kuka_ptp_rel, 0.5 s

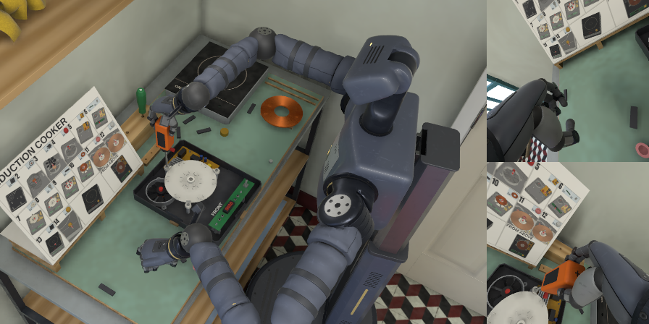R joints 87 19 -85 92 50 -96 90, 603 -49 1069, 1 -1 -100, 93 -36 1, 36, tips 12 21 124, 24 70 125, 7 73 125, -10 43 56, -22 42 51. L joints 58 73 -73 122 43 -63 62, 490 311 963, 0 0 -100, -100 -7 0, 14, tips 18 -26 107, 17 -67 108, 6 -44 74, -10 -40 66, -21 -39 59. Torso joints 756. Base. Camera 210 910 2253, 9 -61 -79, -96 -25 8

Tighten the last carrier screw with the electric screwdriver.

R: PTP_REL {A1 0.37, A2 0.15, A3 0.55, A4 0.71, A5 0.04, A6 -0.16, A7 -0.12}
R: GRIP(19.9)
R: SET_thumb({thumb_x 4.2, thumb_y 1.5, thumb_z -1.4})
R: SET_middle({middle_x 0.3, middle_y -1.6, middle_z -0.8})
L: PTP_REL {A1 -0.07, A2 0.31, A3 0.01, A4 0.30, A5 -0.08, A6 0.13, A7 0.13}
L: GRIP(14.0)
